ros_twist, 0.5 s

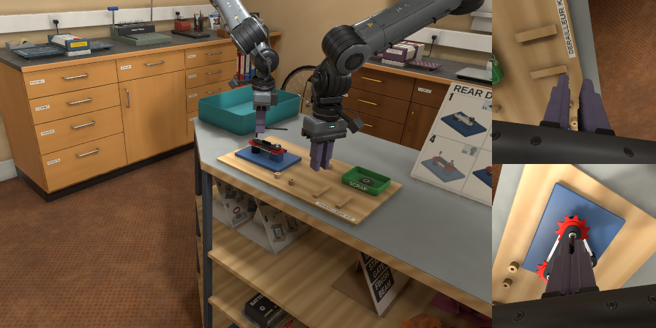R 374 -31 966, 0 0 -100, -79 -61 0, 4. L 481 240 981, 0 0 -100, 91 -42 0, 16. Base. Camera 1254 641 1409, -69 -56 -46, -65 76 4

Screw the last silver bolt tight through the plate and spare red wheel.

right_twist: {linear: {x: 0.001, y: 0.000, z: -0.013}, angular: {x: 0.00, y: 0.00, z: 0.02}}
right_gripper: {position: 0.000}
left_twist: {linear: {x: 0.000, y: 0.000, z: 0.000}, angular: {x: 0.00, y: 0.00, z: 0.00}}
left_gripper: {position: 0.016}
cmd_vel: {linear: {x: 0.000, y: 0.000}, angular: {z: 0.000}}
